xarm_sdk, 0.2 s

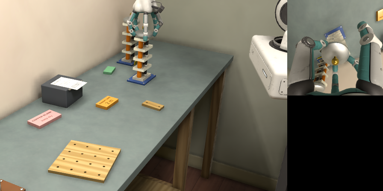R 533 -476 215, -1 0 -100, 98 -19 -1, 74, tips 0 -44 146, 89 -29 145, 27 37 146, -27 37 146, -89 -29 145. Camera 437 1116 673, 5 -90 -43, -100 -8 5
arm.set_servo_cartesian([532.7, -476.0, 215.4, -179.6, -0.2, 78.8])
arm.set_gripper_position(399)
arm.move_thumb(0.0, -43.6, 145.5)
arm.move_index(89.3, -29.1, 144.8)
arm.move_middle(27.0, 37.1, 146.2)
arm.move_ring(-26.6, 37.2, 146.0)
arm.move_little(-88.8, -28.7, 145.0)

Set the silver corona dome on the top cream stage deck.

arm.set_servo_cartesian([532.0, -475.7, 211.0, -179.6, -0.2, 78.8])
arm.set_gripper_position(319)
arm.move_thumb(0.0, -16.7, 135.5)
arm.move_index(89.0, -29.0, 144.9)
arm.move_middle(10.0, 15.9, 137.2)
arm.move_ring(-10.8, 16.9, 137.9)
arm.move_little(-89.0, -28.6, 145.0)
